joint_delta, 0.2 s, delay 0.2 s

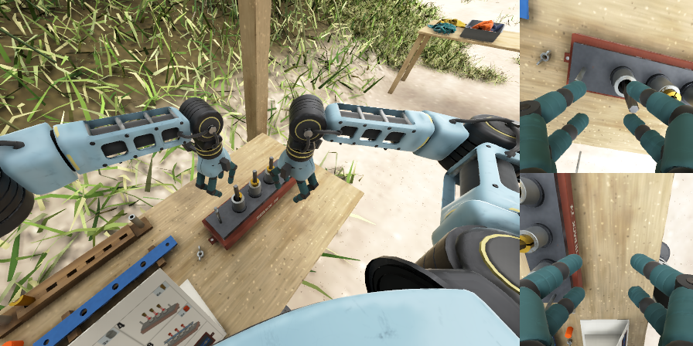R joints 80 66 -79 129 -92 94 38, 373 -221 250, 0 0 -100, -91 -42 0, 44, tips 19 -30 131, 19 31 131, -19 31 131, -19 -30 131. L joints 99 6 -103 80 -80 79 20, 470 -41 235, 2 0 -100, 61 -79 1, 37, tips 19 26 131, 19 -26 131, -19 -26 131, -19 26 131. Torso joints 781. Base. Camera 125 -32 676, 59 -23 -77, -36 -93 0

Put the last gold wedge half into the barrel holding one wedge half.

R500502500501499500499499t500500500i500500500m500501500r500500500 L527750435714465456634499t500500500i500500500m500500500r500501500 B500500500
